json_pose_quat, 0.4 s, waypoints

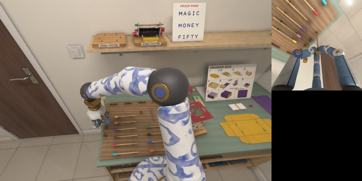R 386 340 988, 6 6 -100, -28 96 4, 8, tips 0 -8 146, 13 8 146, -11 6 146. Base. Head -2 43. Camera 23 149 1564, 73 -2 -68, -3 -100 0
{"arm": {"position": [0.386, 0.340, 0.988], "rotation": [0.034, -0.139, 0.989, 0.026], "gripper": 0.008, "thumb": [0.000, -0.008, 0.146], "index": [0.013, 0.008, 0.146], "middle": [-0.011, 0.006, 0.146]}, "base": [0.000, 0.000, 0.000], "head": [-0.028, 0.752]}

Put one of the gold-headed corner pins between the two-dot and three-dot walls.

{"arm": {"position": [0.389, 0.330, 1.031], "rotation": [0.034, -0.138, 0.990, 0.025], "gripper": 0.005, "thumb": [0.000, 0.008, 0.136], "index": [-0.010, -0.005, 0.131], "middle": [0.012, -0.004, 0.131]}}
